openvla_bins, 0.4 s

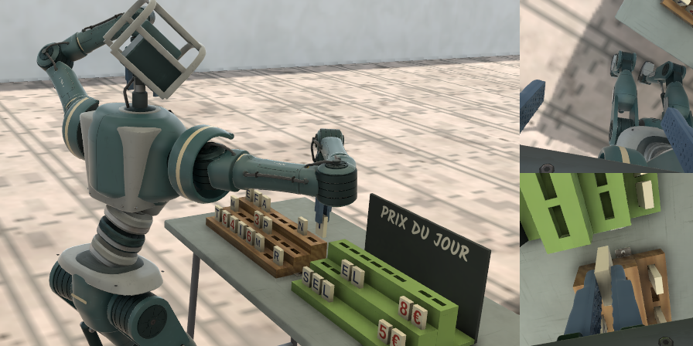R 163 117 1834, -6 95 31, -86 11 -50, 11. L -345 -248 2074, -4 95 31, 75 24 -62, 110. Base. Camera 846, 4 -95 -31

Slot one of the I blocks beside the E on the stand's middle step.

150 172 82 127 128 128 0 128 128 128 128 128 128 255 128 128 128
